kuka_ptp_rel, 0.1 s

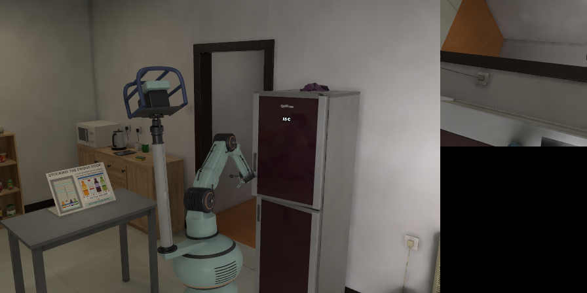R joints 63 44 94 133 44 -116, 429 -613 1036, 80 -51 -32, -4 -57 82, 142, tips 0 -82 147, 71 41 147, -71 41 147. Torso joints 290. Base. Camera -1460 849 1761, 81 -55 -21, -56 -83 0

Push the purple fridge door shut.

PTP_REL {A1 -0.51, A2 0.57, A3 -1.42, A4 1.46, A5 -1.52, A6 -0.19}
